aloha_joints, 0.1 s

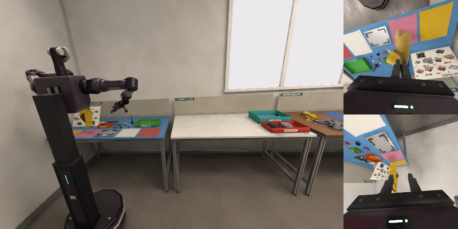R joints 74 96 -101 130 -28 25 48, 358 -178 1165, 20 80 -56, -97 24 0, 40. L joints 128 51 -121 89 -78 20 106, 563 319 1298, 20 -7 -98, 33 94 0, 5. Torso joints 946. Base. Camera -954 -913 1512, 95 10 -29, 8 -99 -6
[2.232, 0.895, -2.118, 1.546, -1.356, 0.343, 1.855, 0.04, 1.298, 1.682, -1.757, 2.276, -0.497, 0.428, 0.842, 0.36, 0.946, 0.000, 0.000, 0.000]

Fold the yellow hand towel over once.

[2.253, 0.828, -2.141, 1.584, -1.313, 0.372, 1.941, 0.00, 1.269, 1.665, -1.799, 2.250, -0.405, 0.407, 0.837, 0.36, 0.946, 0.000, 0.000, 0.000]
